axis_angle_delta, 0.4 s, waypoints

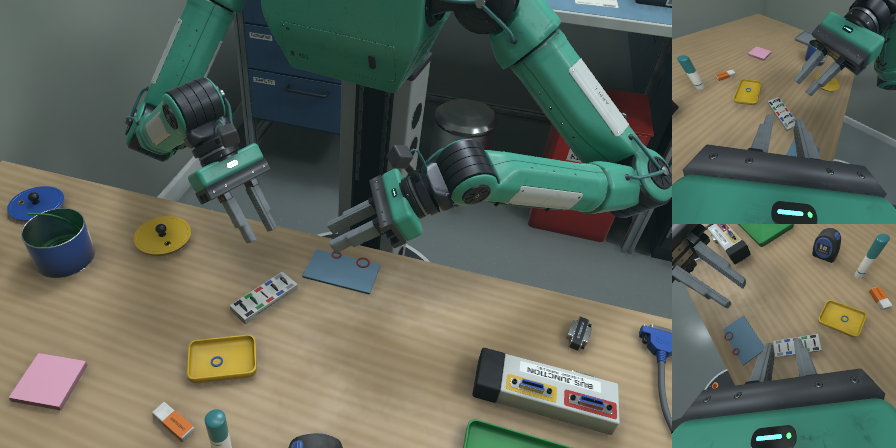R 515 55 125, 22 62 -75, 94 -33 0, 30. L 485 177 141, 46 -73 -50, -85 -53 -1, 31. Camera 1065 454 740, -67 -32 -67, -45 89 2

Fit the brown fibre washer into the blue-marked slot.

done
